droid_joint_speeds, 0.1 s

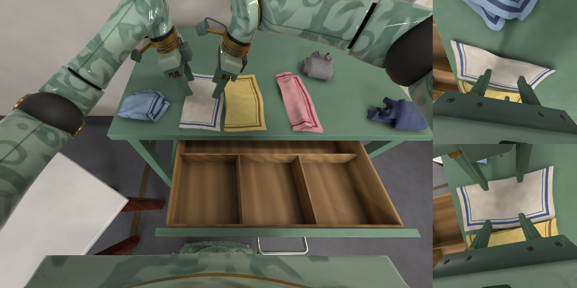R joints 109 15 -96 72 -98 82 -60, 616 1 838, 0 34 -94, 100 0 0, 58. L joints 83 17 -49 75 113 -127 1, 627 85 838, 0 -28 -96, 100 0 0, 57. Torso joints 172. Base. Head 0 60. Camera 212 0 1186, 50 0 -87, 0 -100 0

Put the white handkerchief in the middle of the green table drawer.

[-0.15, 0.00, -0.04, 0.02, -0.07, -0.17, 0.07, 0.47, -0.19, -0.04, 0.06, -0.03, -0.28, 0.15, -0.19, 0.48, -0.009, 0.000, 0.000, 0.00, 0.00, 0.00]
